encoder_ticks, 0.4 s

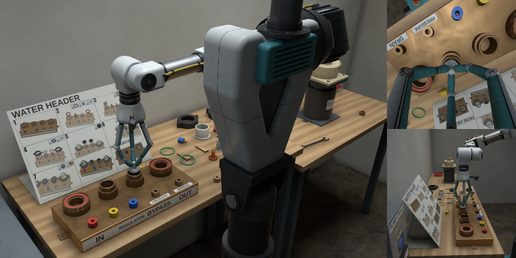R joints 69 25 -91 114 68 -88 58, 457 18 123, -1 1 -100, 86 52 0, 8, tips 0 -11 199, 8 5 199, -10 5 199. Torso joints 500. Base. Camera -439 560 787, 67 -58 -47, -65 -76 1
2828,2335,1009,3346,2826,1048,2712,8,0,-11,199,8,5,199,-10,5,199,500,0,0,2048

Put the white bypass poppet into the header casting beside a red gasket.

2803,2329,996,3318,2804,1071,2698,0,0,-1,196,-5,-3,193,3,-3,194,500,0,0,2048
